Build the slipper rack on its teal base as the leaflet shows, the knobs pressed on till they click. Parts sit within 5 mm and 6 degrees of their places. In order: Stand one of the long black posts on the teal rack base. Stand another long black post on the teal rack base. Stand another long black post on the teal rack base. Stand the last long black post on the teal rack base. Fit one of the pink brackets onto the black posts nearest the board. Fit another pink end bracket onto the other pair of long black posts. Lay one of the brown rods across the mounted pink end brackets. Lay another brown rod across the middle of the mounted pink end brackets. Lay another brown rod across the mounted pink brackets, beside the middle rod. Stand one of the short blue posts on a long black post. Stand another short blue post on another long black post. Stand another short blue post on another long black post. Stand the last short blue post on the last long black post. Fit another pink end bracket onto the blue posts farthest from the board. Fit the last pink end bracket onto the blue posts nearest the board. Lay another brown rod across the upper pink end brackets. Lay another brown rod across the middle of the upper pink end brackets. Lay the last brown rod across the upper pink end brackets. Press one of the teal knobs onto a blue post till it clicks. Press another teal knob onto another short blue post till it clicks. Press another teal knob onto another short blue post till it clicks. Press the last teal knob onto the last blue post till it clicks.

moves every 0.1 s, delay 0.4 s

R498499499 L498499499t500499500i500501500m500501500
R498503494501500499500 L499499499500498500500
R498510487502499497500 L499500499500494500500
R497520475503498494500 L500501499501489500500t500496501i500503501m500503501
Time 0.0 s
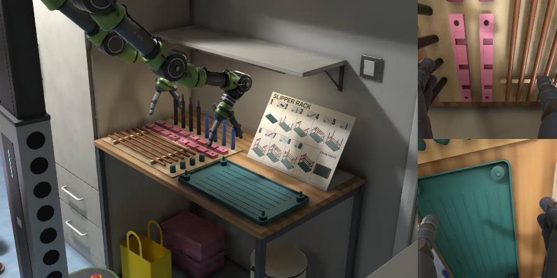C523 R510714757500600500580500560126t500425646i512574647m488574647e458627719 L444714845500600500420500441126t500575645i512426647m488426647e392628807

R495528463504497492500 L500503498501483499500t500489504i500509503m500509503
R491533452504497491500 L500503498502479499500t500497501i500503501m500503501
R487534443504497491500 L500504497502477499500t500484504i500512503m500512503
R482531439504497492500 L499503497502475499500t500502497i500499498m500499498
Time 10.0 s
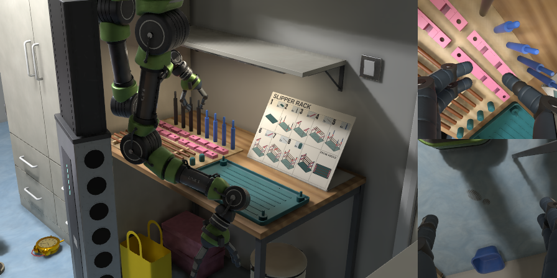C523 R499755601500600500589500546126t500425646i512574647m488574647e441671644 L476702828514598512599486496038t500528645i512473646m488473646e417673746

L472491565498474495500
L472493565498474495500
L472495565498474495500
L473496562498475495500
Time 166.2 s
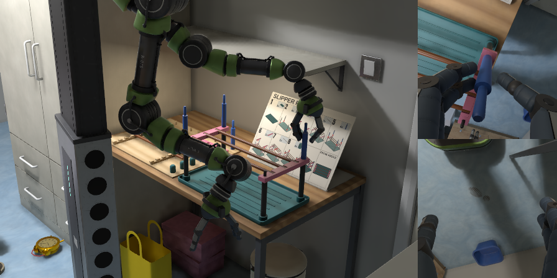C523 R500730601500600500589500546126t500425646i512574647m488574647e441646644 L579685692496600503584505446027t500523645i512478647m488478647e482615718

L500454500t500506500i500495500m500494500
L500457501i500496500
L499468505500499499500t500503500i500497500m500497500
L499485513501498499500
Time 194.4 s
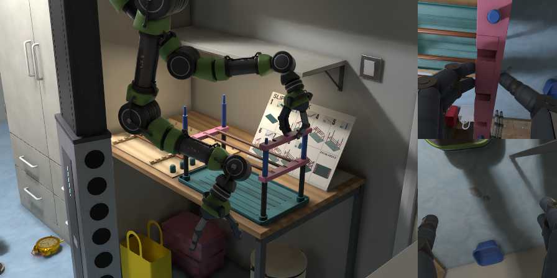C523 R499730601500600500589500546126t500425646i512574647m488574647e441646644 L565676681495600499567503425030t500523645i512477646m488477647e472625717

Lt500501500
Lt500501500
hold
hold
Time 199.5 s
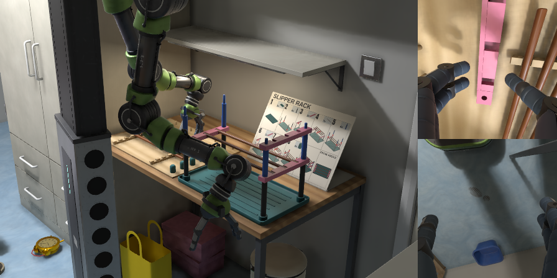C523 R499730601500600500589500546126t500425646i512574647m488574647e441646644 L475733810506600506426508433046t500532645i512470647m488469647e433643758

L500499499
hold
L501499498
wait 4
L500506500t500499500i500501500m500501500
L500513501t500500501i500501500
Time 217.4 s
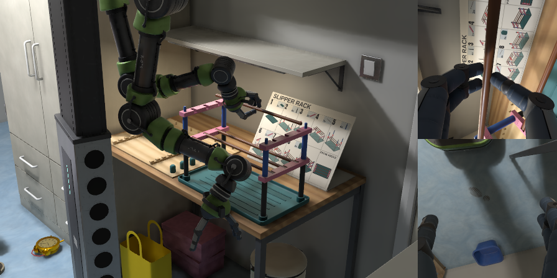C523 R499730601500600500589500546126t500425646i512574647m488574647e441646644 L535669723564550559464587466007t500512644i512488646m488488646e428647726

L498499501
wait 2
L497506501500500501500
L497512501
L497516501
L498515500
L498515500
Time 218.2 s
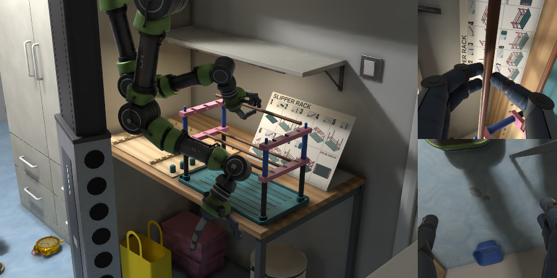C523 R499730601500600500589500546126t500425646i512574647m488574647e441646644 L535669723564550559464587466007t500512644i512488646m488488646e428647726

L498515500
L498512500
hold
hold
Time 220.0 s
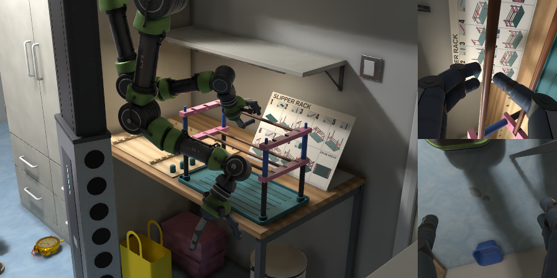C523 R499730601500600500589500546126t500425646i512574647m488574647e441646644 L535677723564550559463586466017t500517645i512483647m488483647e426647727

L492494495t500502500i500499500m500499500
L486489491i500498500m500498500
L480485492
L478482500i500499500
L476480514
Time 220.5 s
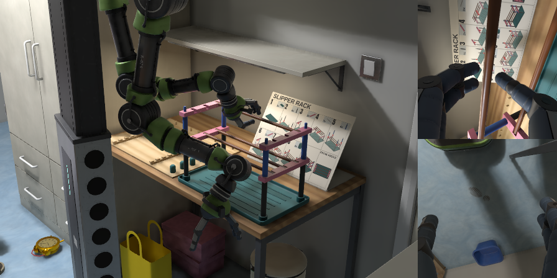C523 R499730601500600500589500546126t500425646i512574647m488574647e441646644 L535677723564550559463586466020t500519646i512482647m488482647e426647727

L473478529499500501500
L469476543498500502500
L465476553498500502500
L462478559498500503500
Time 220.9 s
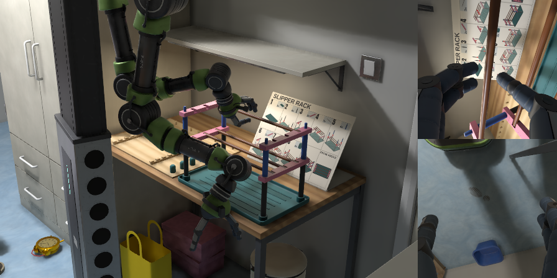C523 R499730601500600500589500546126t500425646i512574647m488574647e441646644 L529673721564550558463586466024t500521646i512480647m488480647e422648728

L460481562498500503500
L459487563497500504500
L459493564497500504500
L459501564496500505500
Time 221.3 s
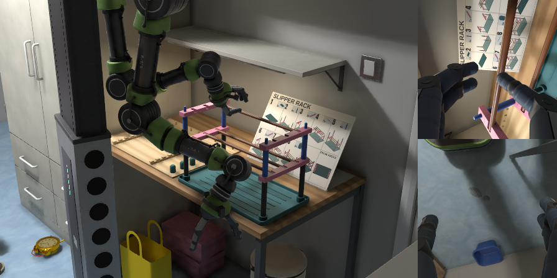C523 R499730601500600500589500546126t500425646i512574647m488574647e441646644 L520666734563553557461585465024t500521646i512480647m488480647e412649732

L460508563496500506500
L460517560495500508500
L461525558494500509500
L462533554494500509500
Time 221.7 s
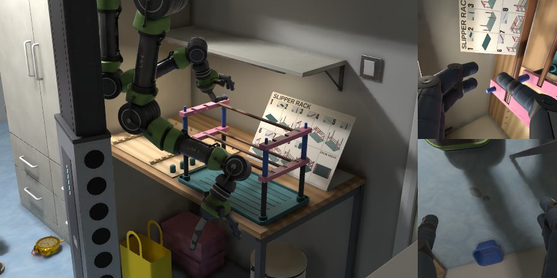C523 R499730601500600500589500546126t500425646i512574647m488574647e441646644 L508662754561557555457582462024t500521646i512480647m488480647e400648732

L463539552493500510500
L463544548493499510500
L464547546493499511500
L464549543492499511500
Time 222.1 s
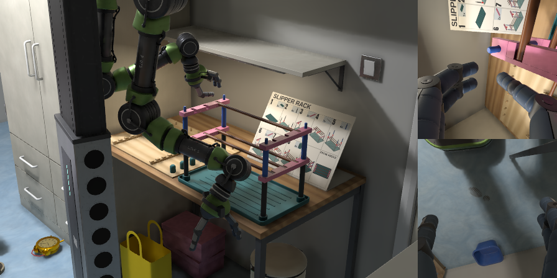C523 R499730601500600500589500546126t500425646i512574647m488574647e441646644 L496668773556565550450576458024t500521646i512480647m488480647e396647727

L462550540492499511500
L460551538491499511500
L457551535490499512500
L455550533490499512500
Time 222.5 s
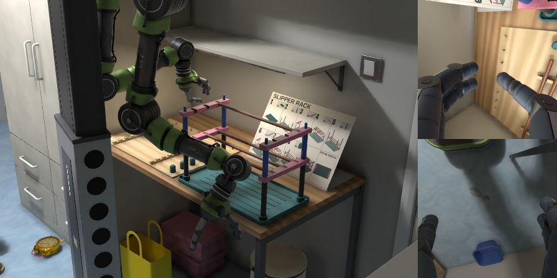C523 R499730601500600500589500546126t500425646i512574647m488574647e441646644 L484682788549575545443566452024t500521646i512480647m488480647e399647723

L453549531490499512500
L451549529489499512500
L449548528489499512500
L448547527489499512500
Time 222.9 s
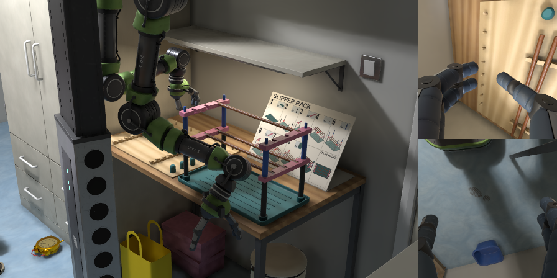C523 R499730601500600500589500546126t500425646i512574647m488574647e441646644 L472698800539584537436554446024t500521646i512480647m488480647e405648725

L447546525489499511500
L450543522489499511500
L454538519490499510500
L463530515492499508500
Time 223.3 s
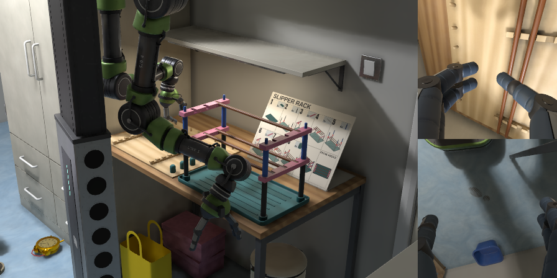C523 R499730601500600500589500546126t500425646i512574647m488574647e441646644 L457714809528592527430539440024t500521646i512480647m488480647e411649731

L472522511494499506500
L483513506
hold
hold
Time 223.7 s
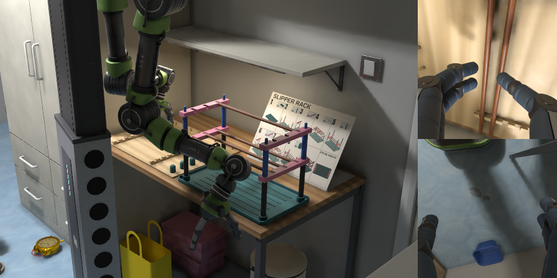C523 R499730601500600500589500546126t500425646i512574647m488574647e441646644 L441727816518597516427524435024t500521646i512480647m488480647e415648741

L498500499500500501500
hold
hold
L500506500t500499500i500501500m500501500
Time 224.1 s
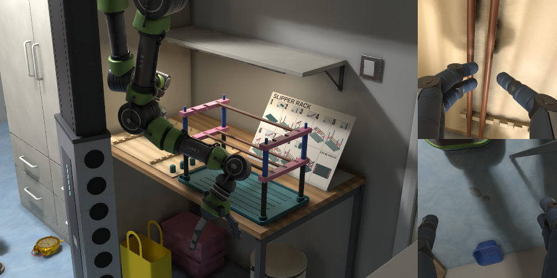C523 R499730601500600500589500546126t500425646i512574647m488574647e441646644 L436732818514598512427518434024t500521646i512480647m488480647e415648744

L501513501
L503520502t500495498i500503499m500503499
L503523503t500497500i500503500m500503500
L503522503t500495500i500505500m500505500
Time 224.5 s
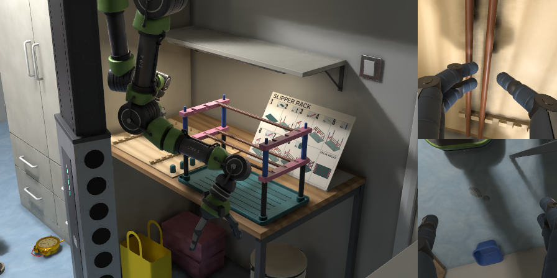C523 R499730601500600500589500546126t500425646i512574647m488574647e441646644 L436732818513598512427518434024t500521646i512480647m488480647e415648745

L502519502
L502512500t500496500i500505500m500504500
L501506500t500495500i500505500m500505500
Li500505500m500505500
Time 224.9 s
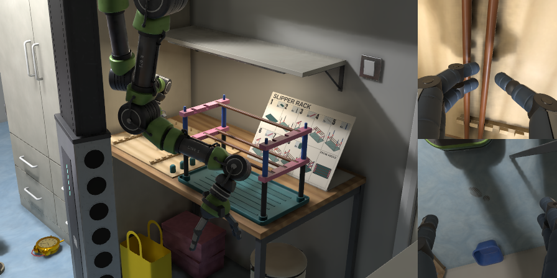C523 R499730601500600500589500546126t500425646i512574647m488574647e441646644 L436738818513598511427517434018t500517645i512483646m488483646e417647748

Lt500501500i500501500m500501500
Lt500496498i500504498m500503498
Lt500491496i500507497m500506497
Lt500487494i500510496m500509496
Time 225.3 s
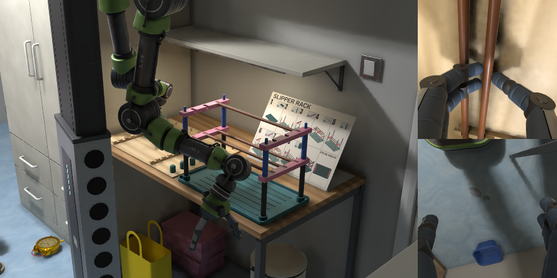C523 R499730601500600500589500546126t500425646i512574647m488574647e441646644 L437742819513598512427517434009t500513646i512487647m488487647e418647750

hold
L499498499
L501490499m500509497
L503480498501499500500t500489496
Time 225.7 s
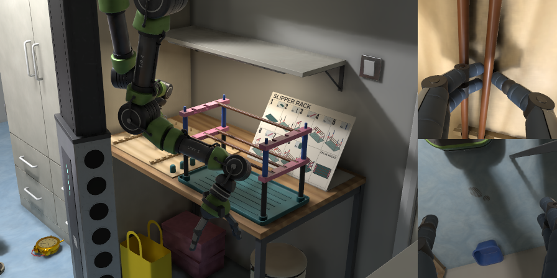C523 R499730601500600500589500546126t500425646i512574647m488574647e441646644 L437742819513598512427517434008t500512645i512488646m488488646e418647750

L511471496503498498500i500510496
L520465494505496495500
L532459491507495492500
L540453488508493489500
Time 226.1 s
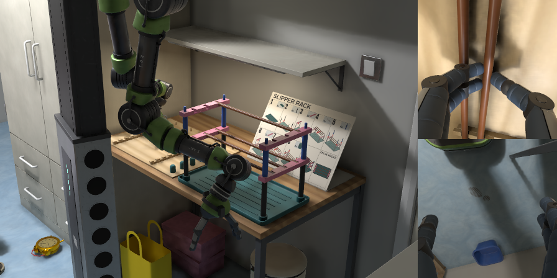C523 R499730601500600500589500546126t500425646i512574647m488574647e441646644 L437741819513598512427518434007t500512644i512488646m488488646e417647749

L546448485509493487500
L549446483510492486500
L549445482510493486500
L549444480509493485500
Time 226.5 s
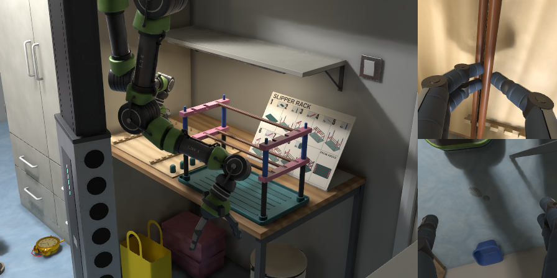C523 R499730601500600500589500546126t500425646i512574647m488574647e441646644 L444730817517597518431525432007t500512645i512488646m488488646e415648741

L548444479509494485500
L548444477508494486500
L547445475508495486500
L546445472507495487500
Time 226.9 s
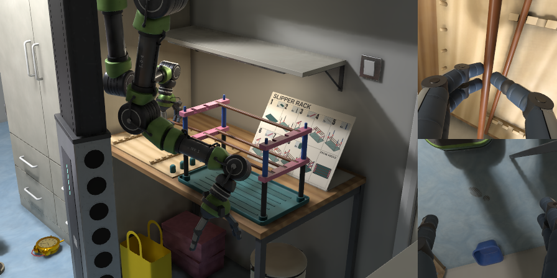C523 R499730601500600500589500546126t500425646i512574647m488574647e441646644 L460713813528591530441541430007t500512645i512488646m488488646e412649733

L544445468507496487500
L542446465507497488500
L540448460507498489500
L538450456507499490500
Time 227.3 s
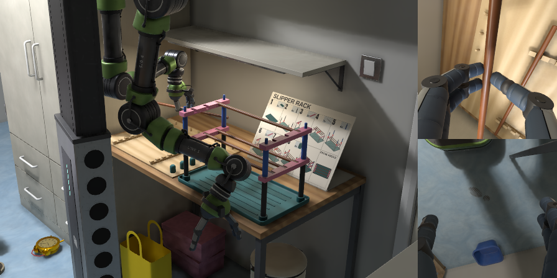C523 R499730601500600500589500546126t500425646i512574647m488574647e441646644 L475696806539583540452555432007t500512645i512488646m488488646e408649728

L536454450507501491500
L534458445507502493500
L531464440508503494500
L528470435508504495500
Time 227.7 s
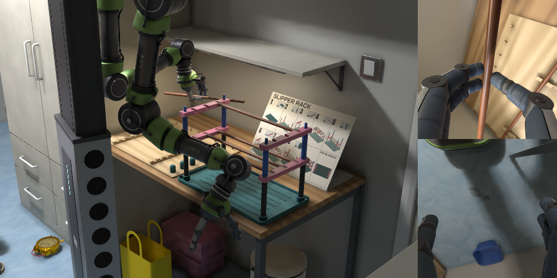C523 R499730601500600500589500546126t500425646i512574647m488574647e441646644 L489679796546574548462566435007t500512645i512488646m488488646e405648727

L525477431509505497500
L523483428509506498500
L521490427509506499500
L521495426508506499500
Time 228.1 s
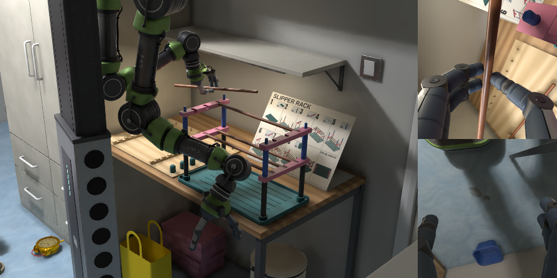C523 R499730601500600500589500546126t500425646i512574647m488574647e441646644 L500666779552567553466573441007t500512645i512488646m488488646e402648729

L522501426508506499500
L523506426507506499500
L524510427507506499500
L524514428506505498500
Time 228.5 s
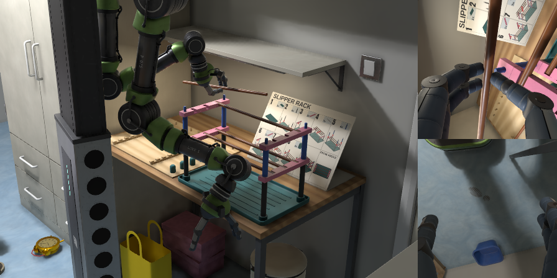C523 R499730601500600500589500546126t500425646i512574647m488574647e441646644 L507661757556560557465579451007t500512645i512488646m488488646e404648733

L523516433505504498500
L521516439505503498500
L517513452503503499500
L512510464502503499500
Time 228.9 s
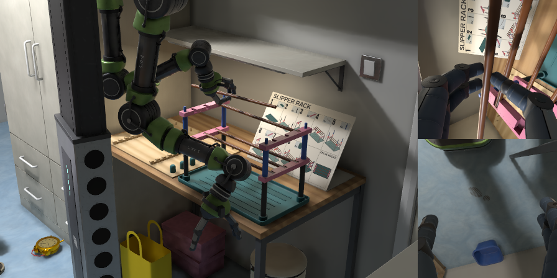C523 R499730601500600500589500546126t500425646i512574647m488574647e441646644 L515663735560555558463584460007t500512645i512488646m488488646e413649732

L507506479
hold
hold
hold
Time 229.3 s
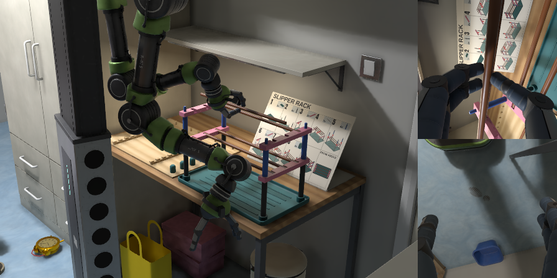C523 R499730601500600500589500546126t500425646i512574647m488574647e441646644 L522668716563551559463586465007t500512645i512488646m488488646e421648728

hold
L498506501
L497512501
L496516501
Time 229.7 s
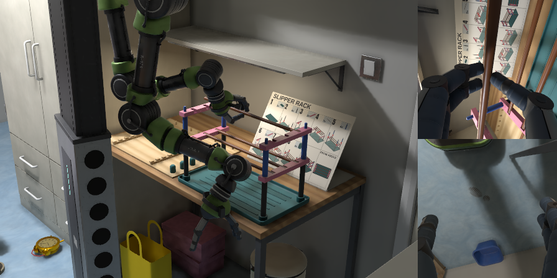C523 R499730601500600500589500546126t500425646i512574647m488574647e441646644 L524669712564550559463587466007t500512645i512488646m488488646e422648727

L497515501500499499500
L498515500
L498515500
L498512500
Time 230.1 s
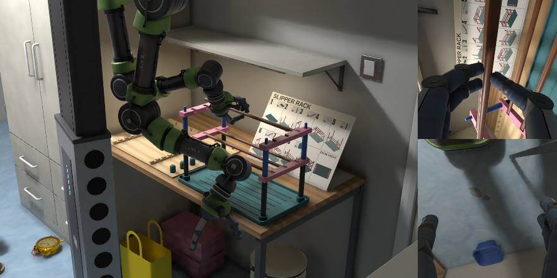C523 R499730601500600500589500546126t500425646i512574647m488574647e441646644 L524671713564550558463586466007t500512645i512488646m488488646e421648727

hold
hold
hold
Lt500490496m500510496
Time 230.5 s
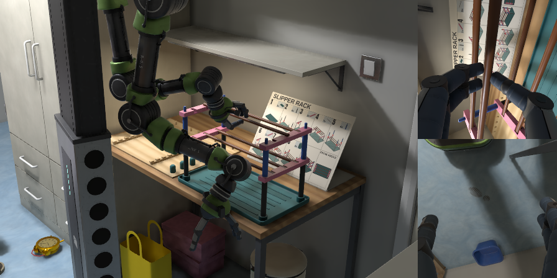C523 R499730601500600500589500546126t500425646i512574647m488574647e441646644 L523676713564550559464587466007t500512645i512488646m488488646e420648728

hold
Lt500493497i500508497m500508497
Lt500497499i500503499m500503499
L499499500t500501500i500499500m500499500
Lt500502500i500498500m500498500
Lt500503500i500497500m500497500
Lt500504500i500496500m500496500
Lt500505500i500496500m500496500
hold
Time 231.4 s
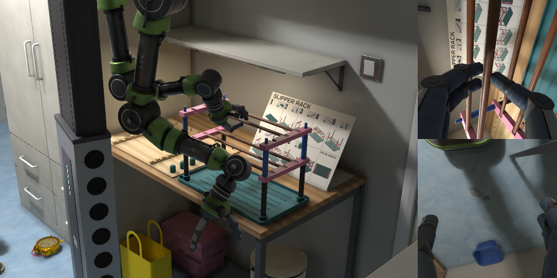C523 R499730601500600500589500546126t500425646i512574647m488574647e441646644 L523677713564550559464587466010t500513645i512486647m488486647e420648728

hold
hold
hold
Lt500501501
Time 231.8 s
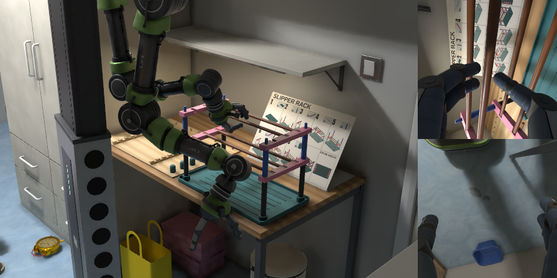C523 R499730601500600500589500546126t500425646i512574647m488574647e441646644 L523677713564550559464587466019t500518645i512482647m488482647e420648728

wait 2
L492494495t500501500i500499500m500499500
L486489490t500501500i500498500
L481484492
L479482500i500499500m500499500
L478479515499500501500
L476477530
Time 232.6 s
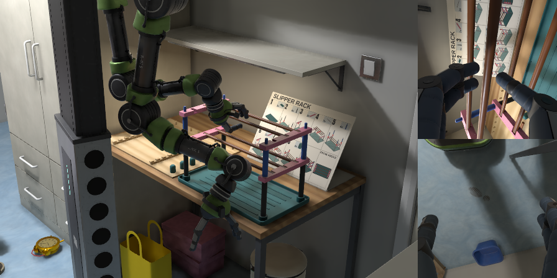C523 R499730601500600500589500546126t500425646i512574647m488574647e441646644 L522676711564550559464587466022t500520646i512481647m488481647e419648728

L473475546499500501500
L470475556499500502500
L468478563498500503500
L467482567498500504500
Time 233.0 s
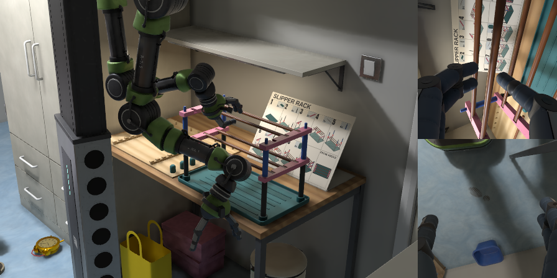C523 R499730601500600500589500546126t500425646i512574647m488574647e441646644 L515670714564551558463586465024t500521646i512480647m488480647e415649730

L468488569497500504500
L469494570497501505500
L471501570497500506500
L471508569496500507500
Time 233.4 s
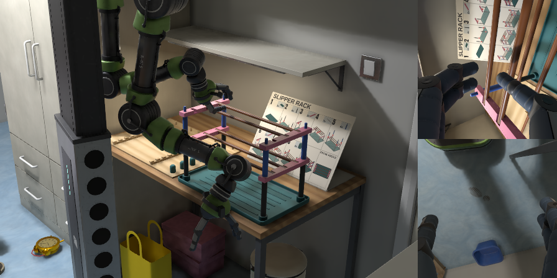C523 R499730601500600500589500546126t500425646i512574647m488574647e441646644 L506663732562554557460584464024t500521646i512480647m488480647e403648736

L472516568496500508500
L472523566495500509500
L473530563494500509500
L473536561493500510500
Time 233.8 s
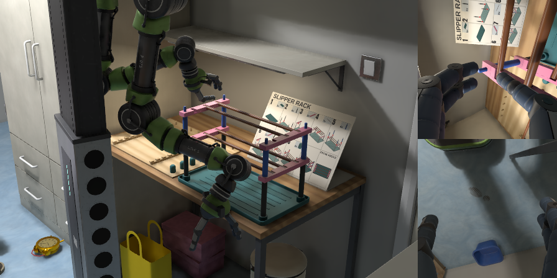C523 R499730601500600500589500546126t500425646i512574647m488574647e441646644 L497663754559560554455580461024t500521646i512480647m488480647e392647733

L474542558493500510500
L474546555493500511500
L473549552493499511500
L472551549492499511500
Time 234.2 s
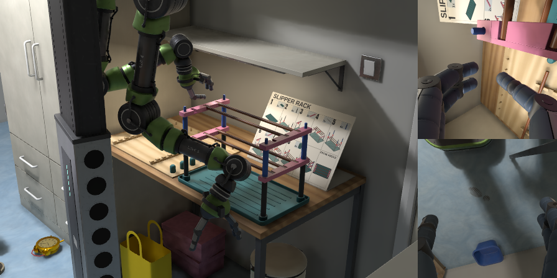C523 R499730601500600500589500546126t500425646i512574647m488574647e441646644 L489671774554569549447573456024t500521646i512480647m488480647e391646725

L469551547491499511500
L466551544491499511500
L463551542490499512500
L460550540490499512500
